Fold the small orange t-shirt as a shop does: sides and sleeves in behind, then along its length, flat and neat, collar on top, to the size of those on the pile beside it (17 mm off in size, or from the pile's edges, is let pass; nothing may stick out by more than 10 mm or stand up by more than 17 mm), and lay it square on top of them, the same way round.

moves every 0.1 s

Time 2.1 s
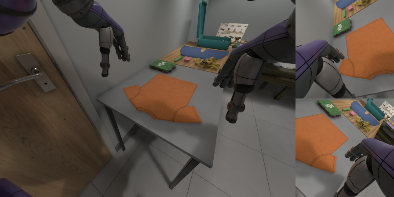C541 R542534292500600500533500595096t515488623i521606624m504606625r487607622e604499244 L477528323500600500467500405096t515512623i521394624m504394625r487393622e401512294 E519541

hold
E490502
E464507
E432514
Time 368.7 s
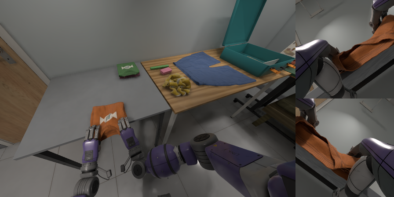C547 R466628318465538585476408531063t515508624i521585625m504586625r487585621e553594277 L434629307481538591498592461063t515491625i521414625m504413625r488415622e439601188 E489547

R499499502505500502500t500503500i500495500m500495500r500496500 L500499502504500502500t500498500i500504500m500504500r500503500
R499499501503500501500t500505500r500496500 L500499502504500501500t500499500i500504500m500505500r500503500
R499499501502500501500i500495500m500495500r500495500 L500499502503500501500t499501500i500504500m500505500r500504500
R499498501t500505500i500496500m500496500r500496500 L500498502t500498500m500505500
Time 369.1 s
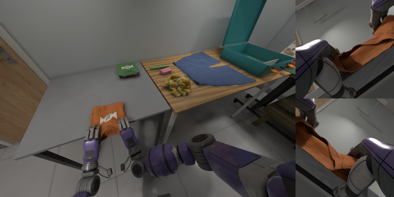C547 R465627318464532587478406525052t515513624i521580625m504581625r488580621e552595276 L434628308480532593496594467051t515486624i521420625m504419625r488420622e439602191 E489547

R499498501501500500500t500505500m500498500r500495500 L500498501t500495500m500501500r500505500
R500498501t501515498i500491499m500495499r500495500 L500498501t501485498i500508499m500504499r500505500e495499500
R500498501t500502500i500497500m500497500r500499500 L500498501t500498500i500503500m500503500r500502500e495499500
Rt500506500i500495500m500496500r500496500 Lt500494499i500505500m500504500r500504500e498499500
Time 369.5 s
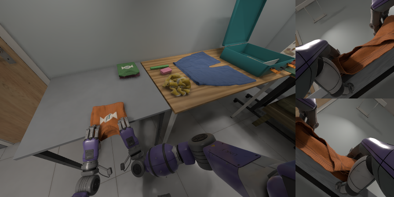C547 R465627319464532588478406525038t516523624i521575625m504576625r488576621e552594277 L434627309480532593496594467038t516476624i521424625m504422625r488424622e437601191 E489547

Rt499495501i500502500m499500500r500501500 Lt499506501i500499501m500501501r500499500
hold
Rm500501500
Rt500498500
hold
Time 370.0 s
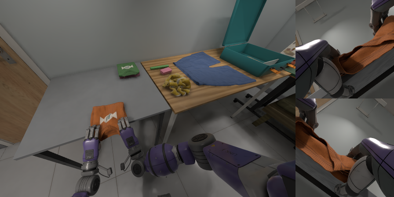C547 R465627319464532588478406525044t515518624i521577625m504577625r488577621e552594277 L434627309480532593496594467044t515482625i521423626m504423626r488423622e437601191 E489547

Ri500499500
Li500500499
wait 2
R499500501503501501500t500501500r500498500 L499501501503500501500i500502500m500502500r500501500
R499501501506500502500t500506499i500498500m500499500r500495500 L499501501506500502500
R499502501508500502500t500501500i500499500r500499500 L500502501508500502500
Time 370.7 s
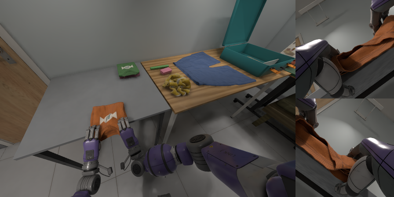C547 R465627319464527589479404521042t515519624i521576625m504576625r488575621e550595276 L433627309480528594494595471043t514482625i521424625m504424626r488424622e437602192 E489547

R500502501510500503500t500499500r500501500 L500502501510500503500i500502500
R500503501510500503500 L500502501510500503500
R500502501509499503500 L500502500509500503500
R500501500507499502500 L501502499507499502500
